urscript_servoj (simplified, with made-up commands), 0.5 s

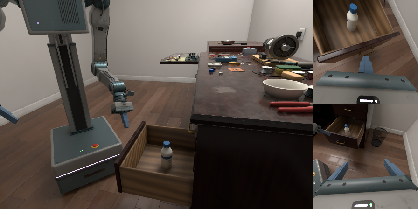R joints 7 22 98 61 -72 116, 585 -260 716, 46 61 -65, 86 -48 16, 110. L joints -9 -7 95 -2 -50 -162, 507 177 539, 59 -6 -80, 27 -92 27, 0. Torso joints 656. Camera 1233 -63 975, -79 46 -40, 51 86 -2
right: servoj([0.1226, 0.3918, 1.7077, 1.0635, -1.2522, 2.0313])
right: rq_move(0)
left: servoj([-0.1601, -0.1249, 1.6640, -0.0331, -0.8664, -2.8230])
left: rq_move(255)
set_torso([0.656])

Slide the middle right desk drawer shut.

left: servoj([-0.1392, -0.0772, 1.5105, 0.0875, -0.7250, -2.8370])
